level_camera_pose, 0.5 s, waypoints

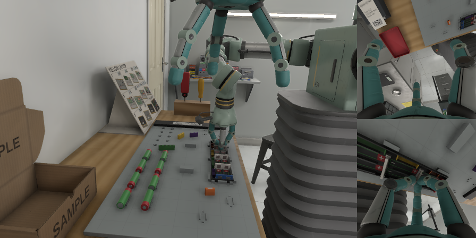R 157 338 880, 3 98 20, 11 -20 97, 2, tips 0 -10 146, 6 6 145, -6 7 145. L 66 41 400, 0 100 0, -7 0 100, 142, tips 0 82 147, 71 -41 147, -71 -41 147. Base. Camera 376, 1 27 96, 100 -3 0
R539585470503598520511480597002t500500500i500500500m500500500 L517510350500600500493500600142t500500500i500500500m500500500 B500500500

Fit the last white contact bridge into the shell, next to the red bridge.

R539586472499600494511506599000t500506496i494493496m506493496
